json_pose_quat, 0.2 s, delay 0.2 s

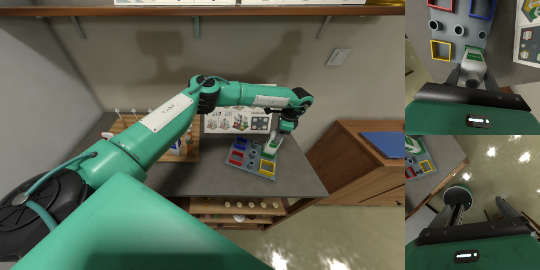R 452 -368 1293, 0 0 -100, 0 -100 0, 110. L 698 -59 1004, -1 1 -100, 99 11 0, 53. Base. Head 29 46. Camera 126 37 1488, 61 34 -72, 49 -87 0
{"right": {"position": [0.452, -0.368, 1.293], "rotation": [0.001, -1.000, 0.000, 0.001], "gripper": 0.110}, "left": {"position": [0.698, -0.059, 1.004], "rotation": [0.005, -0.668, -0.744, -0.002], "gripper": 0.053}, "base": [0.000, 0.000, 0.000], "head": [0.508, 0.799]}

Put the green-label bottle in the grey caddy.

{"right": {"rotation": [0.000, -1.000, 0.000, 0.001]}, "left": {"position": [0.697, -0.059, 0.978], "rotation": [0.005, -0.669, -0.744, -0.002], "gripper": 0.043}}
